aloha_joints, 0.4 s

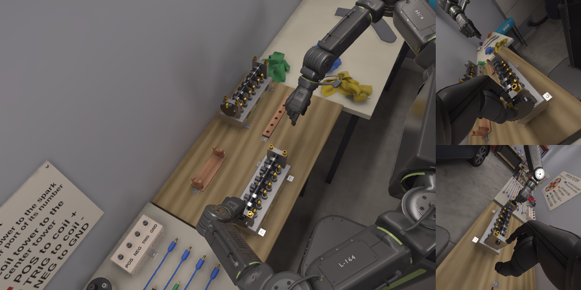R joints 104 55 -119 123 96 -37 -15, 413 -114 244, -1 -3 -100, 24 97 -3, 26, tips 13 13 104, 13 66 105, 5 37 62, -9 34 55, -18 33 50. L joints 83 61 -109 90 127 -54 -85, 467 258 153, 0 0 -100, 7 100 0, 4, tips 13 -27 105, 14 -50 106, 5 -38 54, -9 -35 49, -18 -34 44. Torso joints 865. Base. Camera 275 560 1108, 33 -45 -83, -88 -46 -10
[1.449, 1.059, -1.898, 1.576, 2.222, -0.944, -1.477, 0.05, 0.013, -0.027, 0.105, 0.014, -0.050, 0.106, 0.005, -0.038, 0.054, -0.009, -0.035, 0.049, -0.018, -0.034, 0.044, 1.816, 0.963, -2.073, 2.154, 1.677, -0.641, -0.261, 0.33, 0.013, 0.013, 0.104, 0.013, 0.066, 0.105, 0.005, 0.037, 0.062, -0.009, 0.034, 0.055, -0.018, 0.033, 0.050, 0.865, 0.000, 0.000, 0.000]

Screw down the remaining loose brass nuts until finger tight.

[1.449, 1.059, -1.899, 1.576, 2.223, -0.944, -1.477, 0.15, 0.013, -0.022, 0.104, 0.013, -0.057, 0.105, 0.005, -0.036, 0.059, -0.009, -0.034, 0.054, -0.018, -0.034, 0.047, 1.816, 0.963, -2.073, 2.154, 1.678, -0.641, -0.261, 0.33, 0.012, 0.012, 0.104, 0.013, 0.065, 0.105, 0.005, 0.037, 0.062, -0.009, 0.034, 0.054, -0.017, 0.033, 0.050, 0.865, 0.000, 0.000, 0.000]
